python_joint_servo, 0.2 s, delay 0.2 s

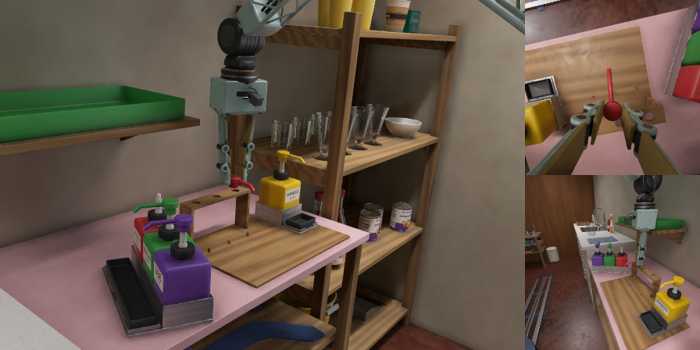R joints 7 54 73 -1 53 13, 979 -122 201, 0 -1 -100, 34 94 -1, 33. Torso joints 206. Base. Camera 158 827 580, 58 -76 -29, -78 -62 7
arm.servo_j([0.125, 0.939, 1.266, -0.010, 0.933, 0.233])
arm.gripper.move(0.033)
torso.move(0.206)
base.move(0.000, 0.000, 0.000)

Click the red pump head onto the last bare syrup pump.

arm.servo_j([0.052, 0.915, 1.265, 0.002, 0.961, 0.885])
arm.gripper.move(0.000)
